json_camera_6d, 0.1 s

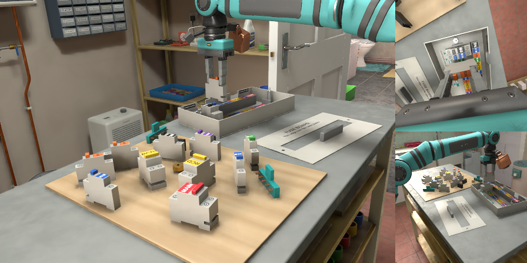R 56 -157 1070, 5 93 35, -64 -24 73, 42. Base. Camera 377, -6 -93 -35
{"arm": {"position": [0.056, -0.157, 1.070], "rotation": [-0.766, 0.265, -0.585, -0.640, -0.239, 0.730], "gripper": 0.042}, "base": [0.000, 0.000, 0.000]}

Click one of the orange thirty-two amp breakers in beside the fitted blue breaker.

{"arm": {"position": [0.057, -0.152, 1.072], "rotation": [-0.766, 0.265, -0.585, -0.640, -0.238, 0.730], "gripper": 0.033}, "base": [0.000, 0.000, 0.000]}
